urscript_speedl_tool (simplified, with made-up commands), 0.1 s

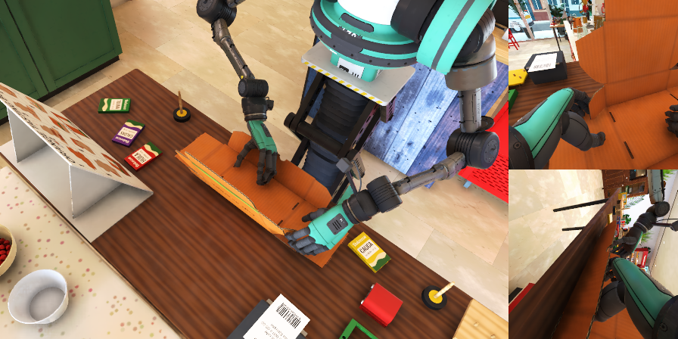R 46 841 625, -43 74 -52, 77 -1 -64, 73, tips 15 3 125, 21 90 125, 4 91 125, -13 91 121, -28 93 108. L 161 827 451, -43 83 36, 64 0 77, 48, tips 15 -15 124, 21 -80 125, 4 -78 125, -13 -78 122, -28 -81 109. Base. Camera 1750, 5 80 60, 100 -6 0

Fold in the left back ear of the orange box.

right: speedl(in_tool([0.000, 0.000, 0.000, 0.00, 0.00, 0.00]), a=5)
right: rq_move(45)
right: set_thumb([0.000, 0.000, 0.000])
right: set_index([0.000, 0.000, 0.000])
right: set_middle([0.000, 0.000, 0.000])
right: set_ring([0.000, 0.000, 0.000])
right: set_little([0.000, 0.000, 0.000])
left: speedl(in_tool([0.082, 0.052, 0.057, -0.03, -0.55, 0.05]), a=5)
left: rq_move(131)
left: set_thumb([0.000, 0.000, 0.000])
left: set_index([0.000, 0.000, 0.000])
left: set_middle([0.000, 0.000, 0.000])
left: set_ring([0.000, 0.000, 0.000])
left: set_little([0.000, 0.000, 0.000])
set_base([0.000, 0.000, 0.00])
